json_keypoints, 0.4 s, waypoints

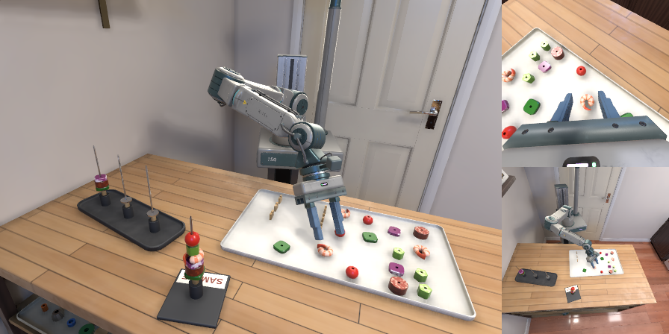R 717 62 66, 51 26 -82, 46 -89 0, 48. Camera 1259 -88 471, -90 -5 -42, -7 100 3
{"arm": {"points": [655.7, 30.8, 163.8, 701.7, 92.4, 65.6, 732.9, 31.8, 65.8]}}

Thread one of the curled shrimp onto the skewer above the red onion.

{"arm": {"points": [655.8, 28.7, 123.9, 703.2, 87.6, 25.7, 731.6, 32.4, 25.9]}}
